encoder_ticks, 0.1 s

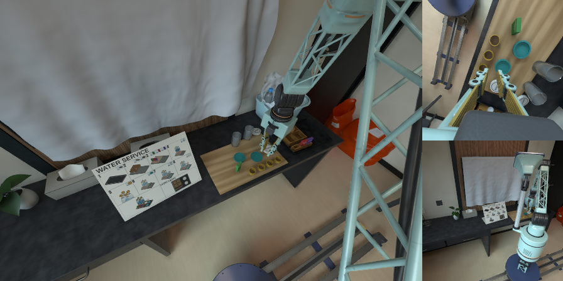R joints -20 41 118 -3 20 -136, 663 225 117, 1 -1 -100, 37 93 -1, 29. Torso joints 124. Base. Camera 49 246 820, 58 30 -76, 46 -89 0
1820,2518,3392,2017,2278,501,29,124,0,0,2048

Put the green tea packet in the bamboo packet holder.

1778,2506,3425,2049,2264,467,29,124,0,0,2048
